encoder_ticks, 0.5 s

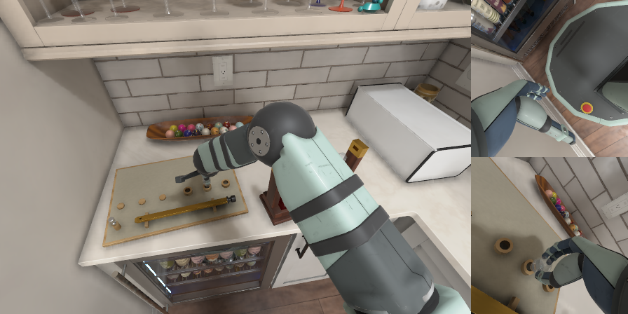R joints 119 -12 22 82 27 -1 13, 609 -49 988, -1 0 -100, 100 -9 -1, 22, tips 12 20 104, 20 56 105, 5 55 105, -8 35 48. L joints 16 -2 -2 34 1 18 3, 27 189 480, -61 0 -79, -79 0 61, 81, tips 13 10 103, 18 -89 104, 3 -89 105, -11 -90 102. Torso joints 827. Base. Head -15 45. Camera 132 -20 1563, 68 -19 -71, -26 -96 0
3407,1915,2303,2984,2352,2042,2196,22,12,20,104,20,56,105,5,55,105,-8,35,48,2225,2027,2029,2436,2065,2256,2078,81,13,10,103,18,-89,104,3,-89,105,-11,-90,102,827,0,0,2048,1874,2560

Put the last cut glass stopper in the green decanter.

3500,2069,2216,3105,2174,2074,1974,8,14,32,101,19,48,103,5,50,103,-8,36,47,2225,2027,2029,2436,2065,2256,2078,81,13,10,103,18,-89,104,3,-89,105,-11,-90,102,827,0,0,2048,1874,2560
